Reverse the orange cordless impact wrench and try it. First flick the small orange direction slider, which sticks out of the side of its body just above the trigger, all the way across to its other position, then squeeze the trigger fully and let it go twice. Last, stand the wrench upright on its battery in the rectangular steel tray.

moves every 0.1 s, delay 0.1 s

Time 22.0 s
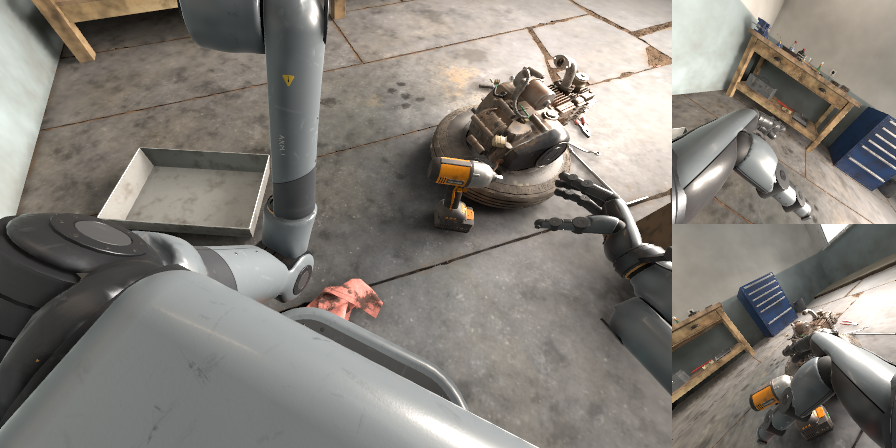C559 R605609327427532561562491578096t517487622i529606624m506607625r482607621e617580192 L482544382555534576580503441096t517513622i529394623m506393625r482393621e478611294

hold
L501499500
L504498501501502502500
L511495502503506505500
L519492503505509509500
L527489503507512512500
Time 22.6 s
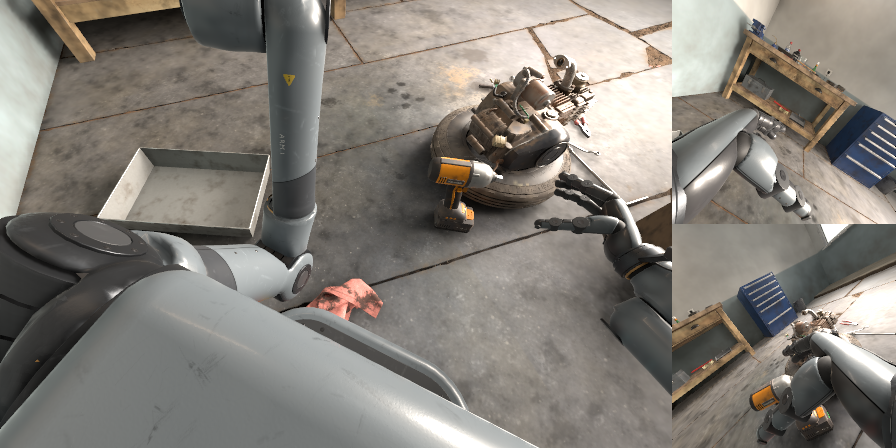C559 R605609327427532561562491578096t517487622i529606624m506607625r482607621e617580192 L485542382558534574576509436096t517513622i529394623m506393625r482393621e477611295

L534488503509516515500e485499510
L541488502511519519500e481499512
L549490499513522522500e480498513
L555493495515524524500e478497514
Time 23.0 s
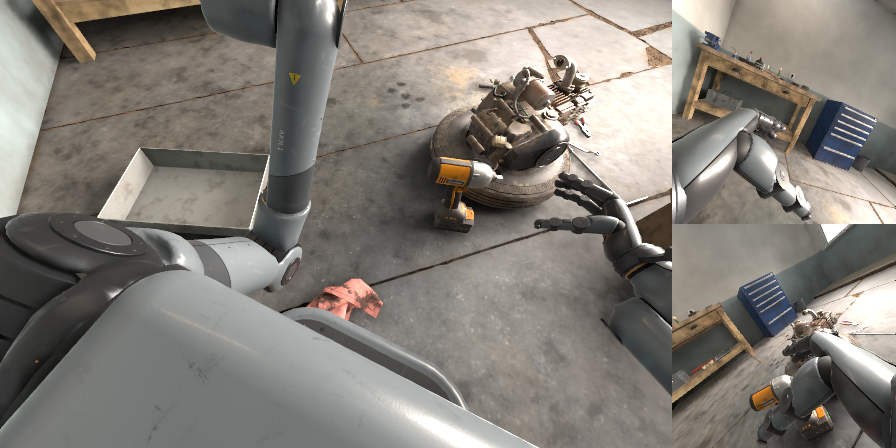C559 R605609327427532561562491578096t517487622i529606624m506607625r482607621e617580192 L504537383566542562548540422096t517513622i529394623m506393625r482393621e470610300

L560498492517526525500e475496515
L562505488519528527500
L563513484520529528500
L561523480520530527500
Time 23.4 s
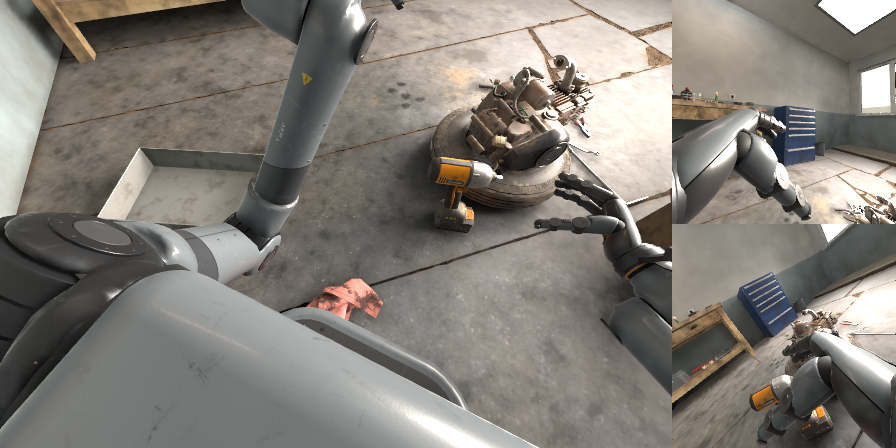C559 R605609327427532561562491578096t517487622i529606624m506607625r482607621e617580192 L527539379569553549502567426096t517513622i529394623m506393625r482393621e459607307

L556533478520531526500
L548543478519531524500
L539551479518530522500
L529558481516529519500e460477515
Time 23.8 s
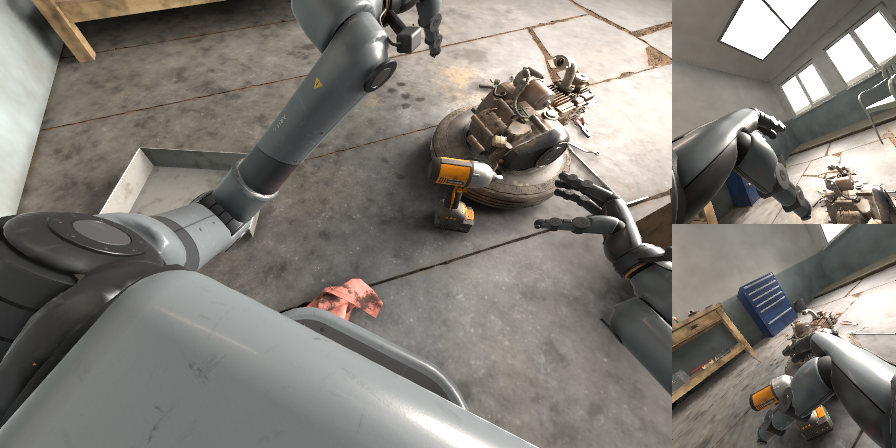C559 R605609327427532561562491578096t517487622i529606624m506607625r482607621e617580192 L550555369565566537447574459096t517513622i529394623m506393625r482393621e445601314

L519561484512526514500e461474513
L515555483503523505500e469478509
L517540477490519493500e481486504
L520527473478514484500e490493502
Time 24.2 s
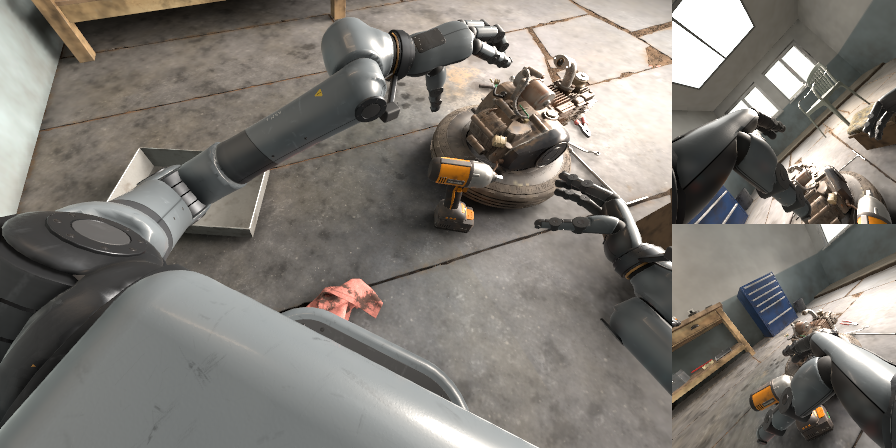C559 R605609327427532561562491578096t517487622i529606624m506607625r482607621e617580192 L559578361566572521428569491096t517513622i529394623m506393625r482393621e432592317

L518519476471509480500e495496501
L513516485469504479500e497498500
L508516495469498481500e497498500
L504519503469494483500e498499500
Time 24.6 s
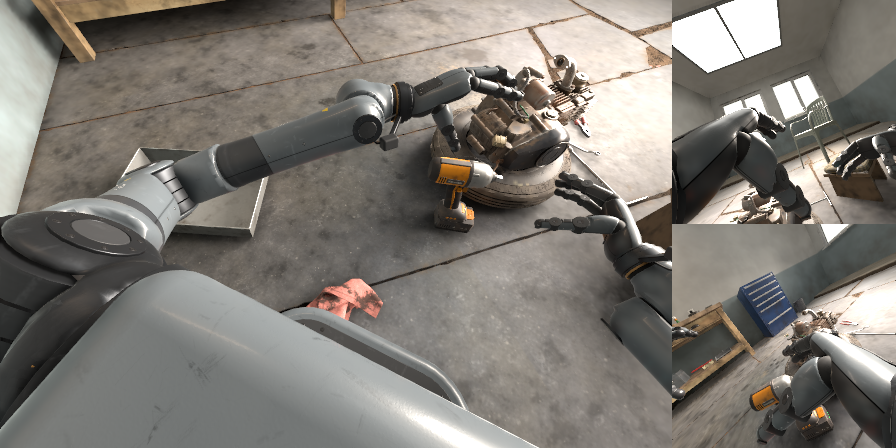C559 R605609327427532561562491578096t517487622i529606624m506607625r482607621e617580192 L566586351585550488449579466096t517513622i529394623m506393625r482393621e430591317

L500522510469490485500e499499500
L496527515469487488500
L492533519469484491500
L489539521472483494500
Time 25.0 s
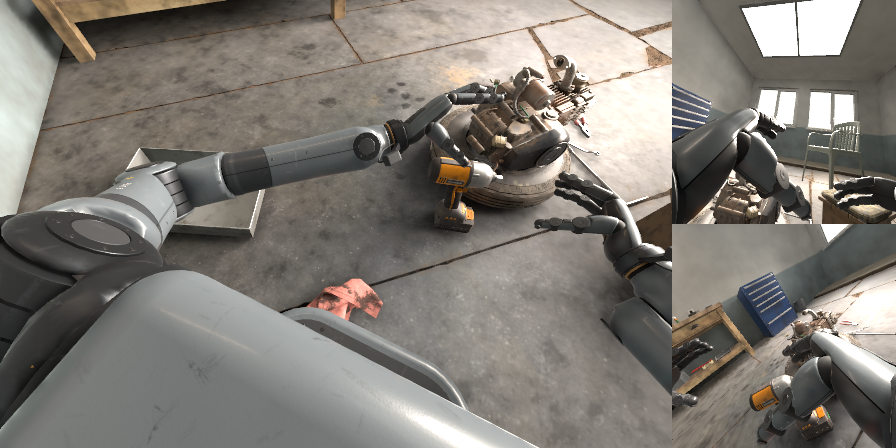C559 R605609327427532561562491578096t517487622i529606624m506607625r482607621e617580192 L566596356596525486473562427096t517513622i529394623m506393625r482393621e430592317

L486540520474482497500e499499501
L483543518476482499500e498497502
L481543515479483501500e499497502
L481542512481484503500e499498501
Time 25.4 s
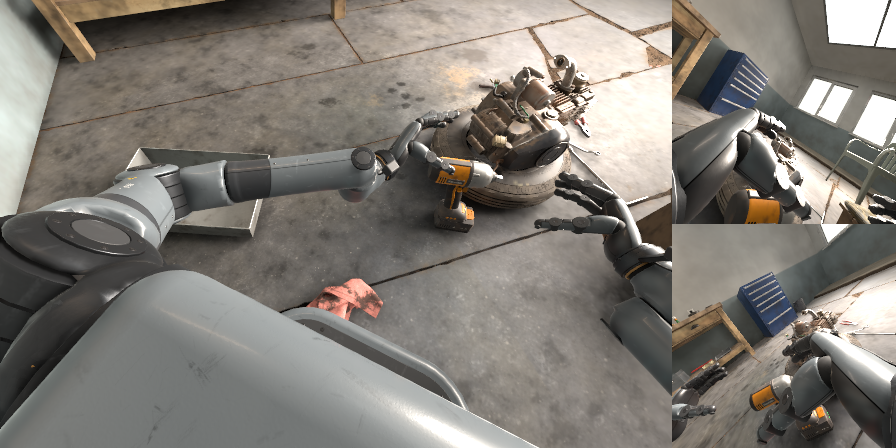C559 R605609327427532561562491578096t517487622i529606624m506607625r482607621e617580192 L559613365598518504498530405096t517513622i529394623m506393625r482393621e429592317

L481538509484486504500e499499500
L482534506486487504500e499499500
L483530504488489504500e500499501
L486524502491491504500e500499501
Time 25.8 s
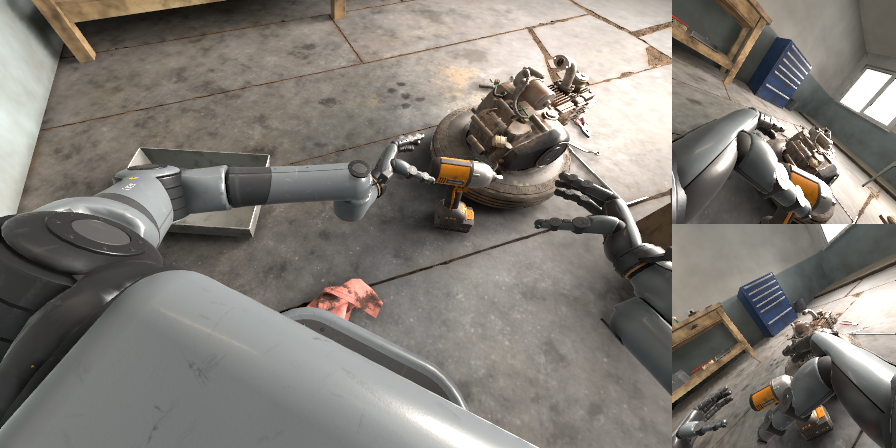C559 R605609327427532561562491578096t517487622i529606624m506607625r482607621e617580192 L551630369595525519518508402096t517513622i529394623m506393625r482393621e429592317

L490518501494494503500
L494510501496496502500
L497505500
hold
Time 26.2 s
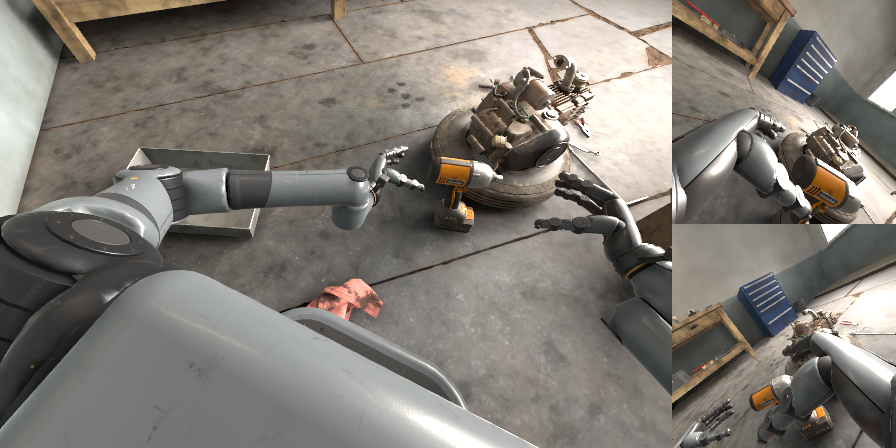C559 R605609327427532561562491578096t517487622i529606624m506607625r482607621e617580192 L547636370592531525526500404096t517513622i529394623m506393625r482393621e429592317

hold
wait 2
R500501500 L500500500
R500506500e500506500 L500505500e500504501
R500513500e500514500 L500514500e500513501
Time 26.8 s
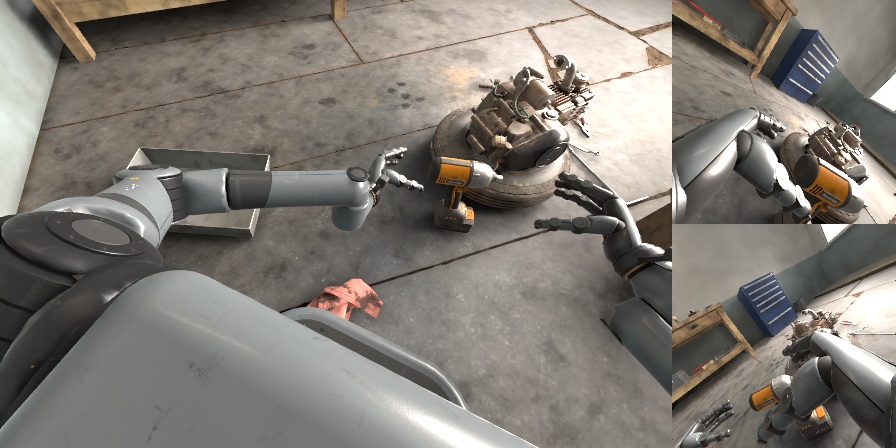C559 R605610327427532561562491578096t517487622i529606624m506607625r482607621e617581193 L547637369592531525526500403096t517513622i529394623m506393625r482393621e429592317

R500521500e500520500 L500522500e500520500
R500523500e500522500 L500524500e500522499
R500521500e500522500 L500521500e500521500
R500516500e501518499 L500516500e499518501
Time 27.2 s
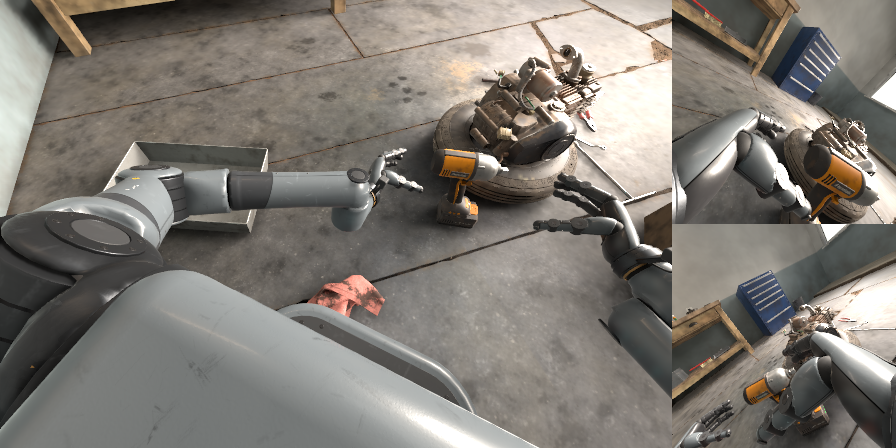C559 R602611327428532561562491578096t517487622i529606624m506607625r482607621e613581192 L544638369592531525526500403096t517513622i529394623m506393625r482393621e426593316

R500508500e501510499 Le499510501
L500501500
hold
hold
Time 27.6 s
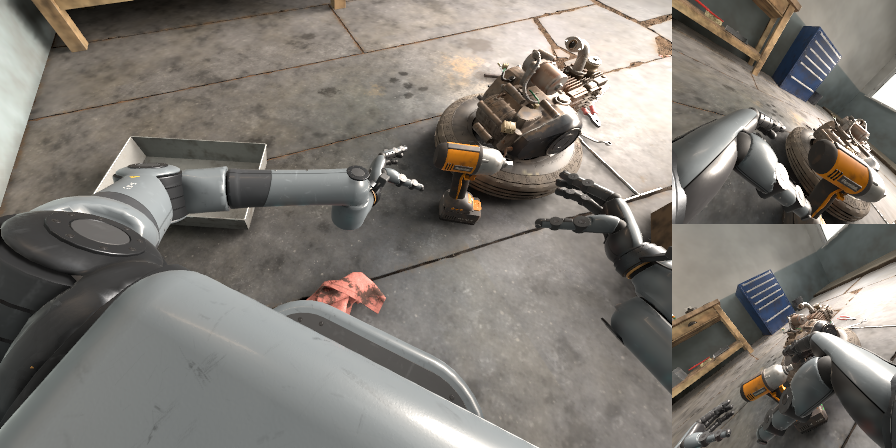C559 R603608327428532562563491578096t517487622i529606624m506607625r482607621e613578192 L545635370592531524525500403096t517513622i529394623m506393625r482393621e426590318

hold
R503495496500501500500 L503503501497501497500t500498501i500502501m500502500r500502500
R507489492500502500500 L507506501495503494500t500493502i499507501m500508500r501508500
R509485490500503500500 L509509501493504491500t500489501i499511501m500512500r501512500
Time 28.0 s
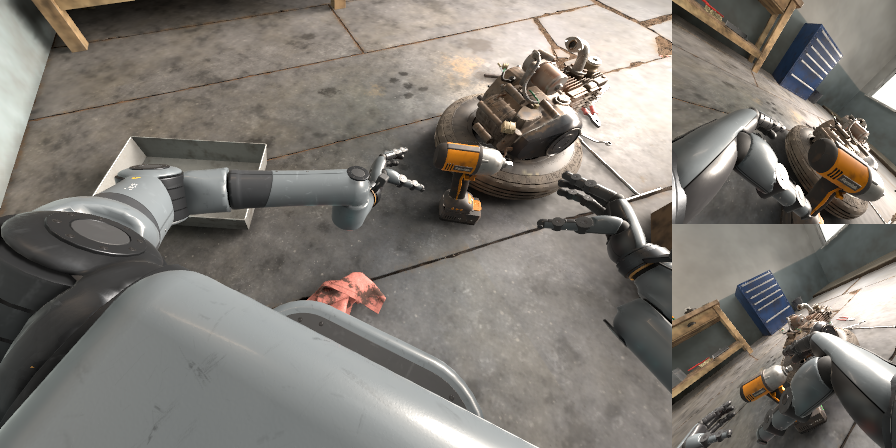C559 R604606325429532563564491577096t517487622i529606624m506607625r482607621e613577189 L546636370594528521523496403096t517510623i529397624m506396625r482396621e427591318

R510484489500504500500 L511510502492504490500t500492501i499506500m500510500r501510500
R510484488500504500500 L513511502491504489500t500495500i500505500m500505500r500505500
R510484488500504500500 L515512502490505488500t500497500m500501500r500502500
R510484489500503500500 L515513503490505487500t500491501i500506501m500503500
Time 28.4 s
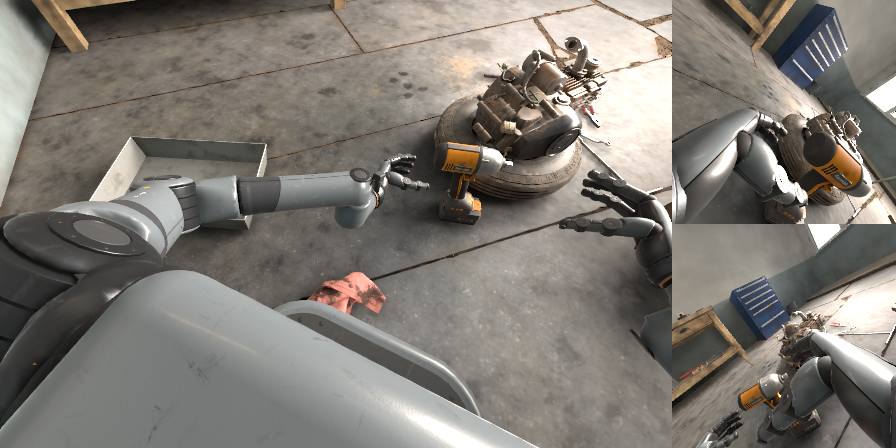C559 R609599320433532567568491573096t517487622i529606623m506607625r482607621e611573183 L552640370598514511514479403080t517501624i528405625m506405625r483405621e431596315

R510483489500503500500 L516513502490505487500t500498500i500502500m500501500
R511483489500504500500 L522513502490504489500t500501500i500499500
R510483488501504500500 L529511502492503491500
R510484488501503500500 L534506502495502494500
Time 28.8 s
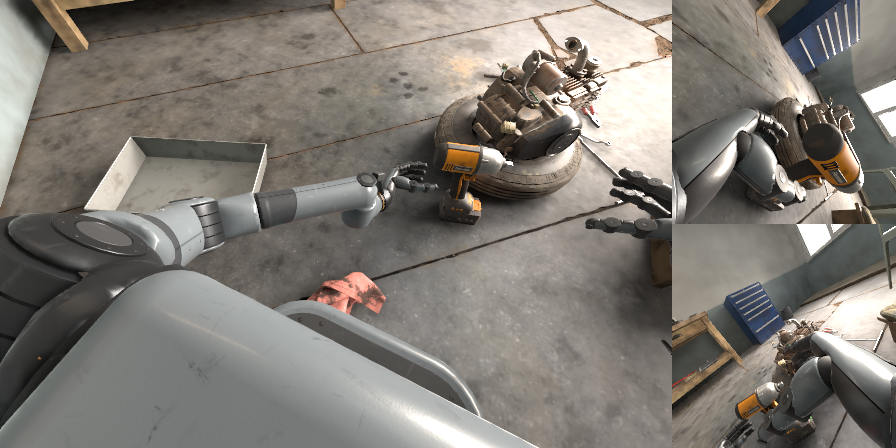C559 R613591315437532570572491569096t517487622i529606623m506607625r482607621e610568177 L562645371600498504503464407077t517500624i528406625m506406625r483406621e442604310

R510485490500503500500 L535503501
R508487492500503500500 L533500502
R506490493500502500500 L528501501
R503494496 L521501501
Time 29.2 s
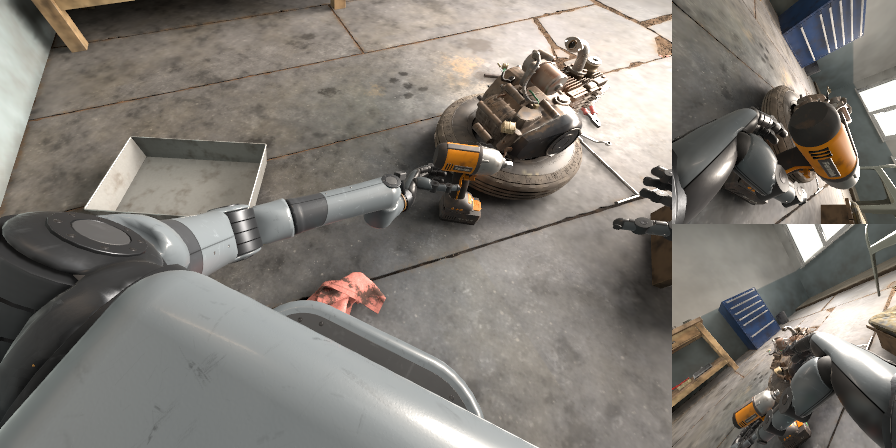C559 R617586311440533573575491566096t517487622i529606623m506607625r482607621e609564173 L576646371600496503501463407078t517500624i528406625m506406625r483406621e456605309

L515500501
L508500501
hold
hold
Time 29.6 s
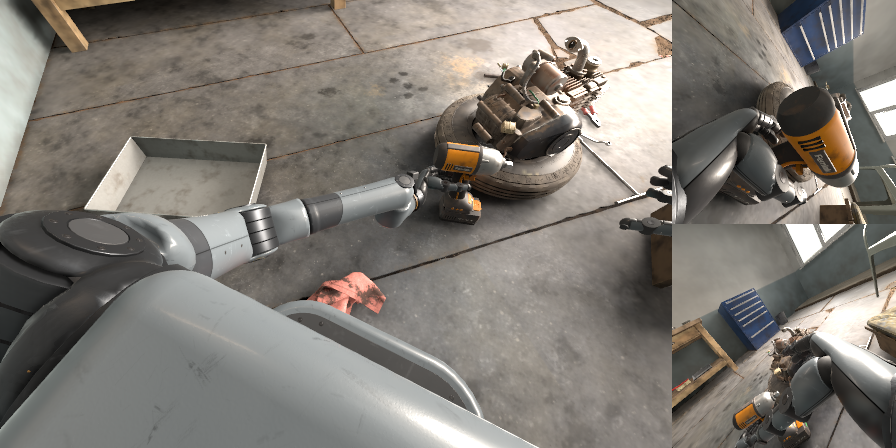C559 R617585311440533573575491566096t517487622i529606623m506607625r482607621e609563173 L580646371600496503502463407078t517500624i528406625m506406625r483406621e461605309

hold
L502499501500501500500
L504497502t500499500i500502500m500503500r500503500
Lt500493500i499507500m500508500r501508500
Lt500489500i499511500m500512500r501512500
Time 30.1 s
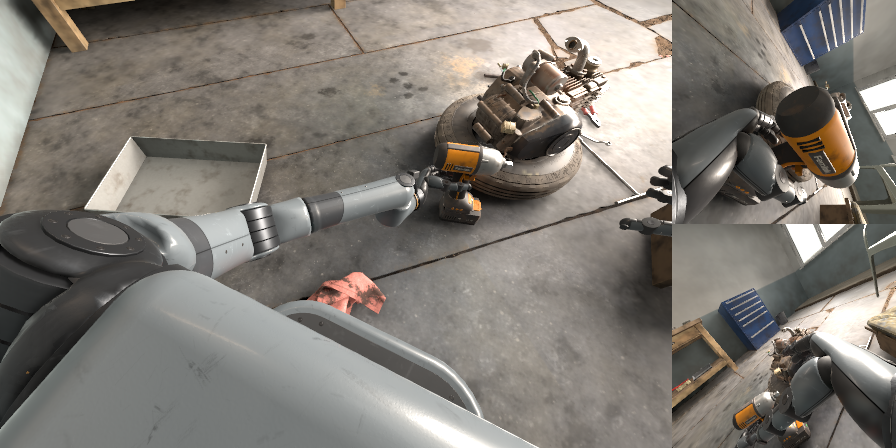C559 R617585311440533573575491566096t517487622i529606623m506607625r482607621e609563173 L581645372600496502501463407076t517500624i528407625m506408625r483407621e462604310

Lt500490500i499511500m500512500r500499500
Lt500490500i499510500m500505500r500498500
Lt500498500i500504500m500499500
Lt500498500i500504500m500499500
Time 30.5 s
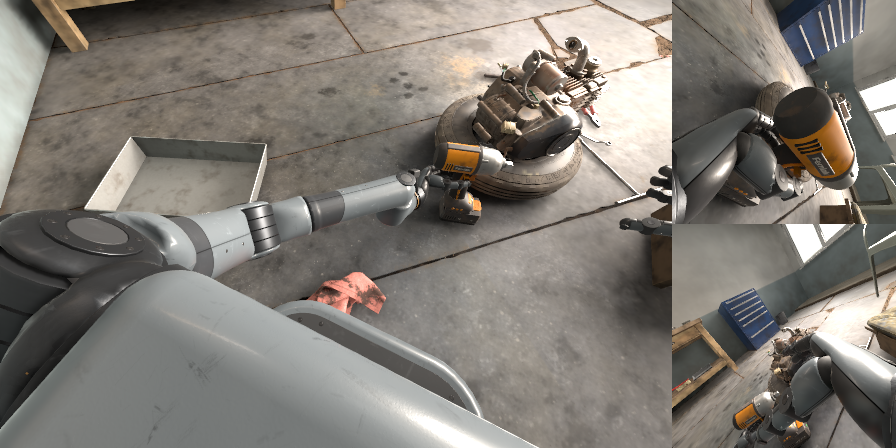C559 R617585311440533573575491566096t517487622i529606623m506607625r482607621e609563173 L581645372600496502501463407053t517488624i527420625m506416625r483409621e462604310

Lt500498500
L501500500
Lt500501500
Lt500494499i500505499m500503499r500501500
